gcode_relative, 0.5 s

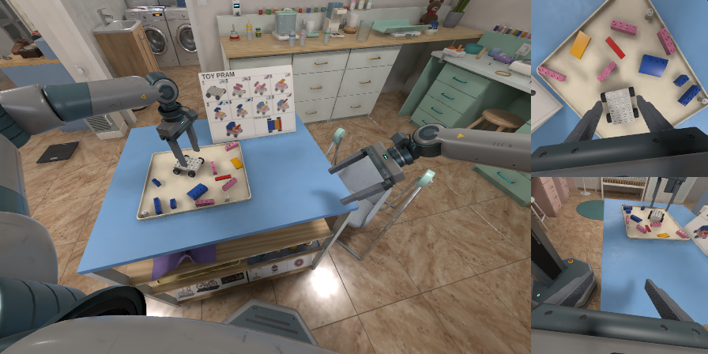R 553 -140 899, -21 73 -65, 97 26 -1, 118. L 598 409 884, 0 0 -100, -100 9 0, 78. Base. Head 12 49. Camera 132 17 1375, 64 13 -75, 20 -98 0

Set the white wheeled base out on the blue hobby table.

T1 G91 G1 X17.6 Y110.8 Z-35.5 A13.5 B2.4 C-21.2 S118.0
T2 G91 G1 X-2.5 Y10.7 Z-0.6 A-0.3 B0.0 C1.6 S77.6
